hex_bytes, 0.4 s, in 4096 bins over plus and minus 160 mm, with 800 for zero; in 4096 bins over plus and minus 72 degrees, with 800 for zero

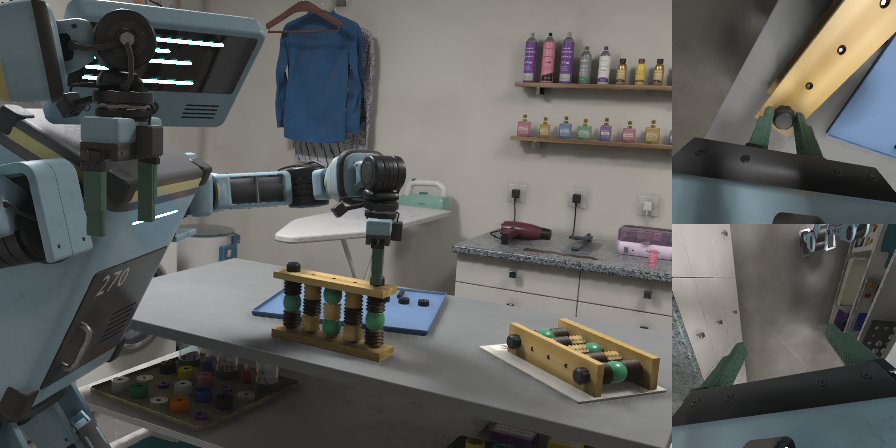R -251 145 900, 0 100 0, 22 0 97, 110. L 96 333 1476, -1 100 -1, 11 1 99, 29. Base. Camera 1338, 1 15 99, 100 -4 0

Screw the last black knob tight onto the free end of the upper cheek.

8008008008008008000008037FA8087F8803BD4DE0800800800
